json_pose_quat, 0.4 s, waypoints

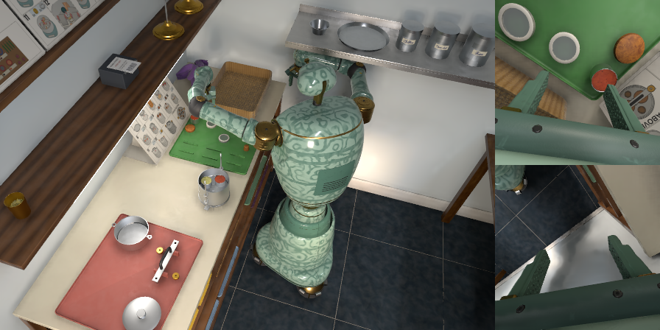R 557 -174 123, 0 1 -100, 90 44 0, 79. L 585 351 111, -1 1 -100, 25 97 1, 74. Base. Camera -1013 823 1556, 60 -28 -75, -38 -92 4
{"right": {"position": [0.557, -0.174, 0.123], "rotation": [0.004, -0.530, -0.848, -0.002], "gripper": 0.079}, "left": {"position": [0.585, 0.351, 0.111], "rotation": [0.004, -0.124, -0.992, -0.004], "gripper": 0.074}, "base": [0.000, 0.000, 0.000]}

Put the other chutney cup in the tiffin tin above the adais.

{"right": {"position": [0.558, -0.174, 0.123]}, "left": {"position": [0.614, 0.413, 0.067], "rotation": [0.003, -0.124, -0.992, -0.004]}}
